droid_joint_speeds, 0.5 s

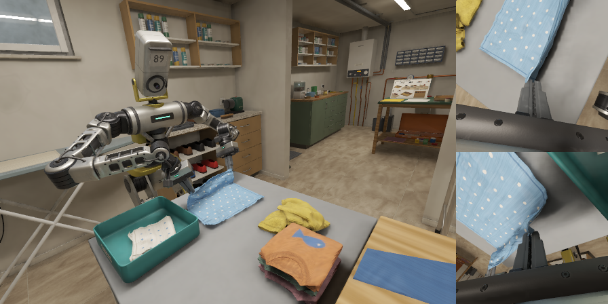R joints 63 46 -72 114 83 -71 -83, 398 -82 67, 3 45 -89, -56 -73 -38, 2. L joints 15 52 -29 138 45 -75 153, 383 157 68, 48 -36 -80, -88 -20 -44, 2. Torso joints 341. Base. Camera 1044 -481 460, -69 66 -31, 71 70 -7

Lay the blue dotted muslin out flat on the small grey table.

[-0.01, -0.08, -0.20, 0.12, -0.34, -0.09, -0.20, 1.00, -0.27, 0.05, -0.04, 0.02, -0.17, 0.18, 0.00, 0.95, 0.000, 0.000, 0.000, 0.000]
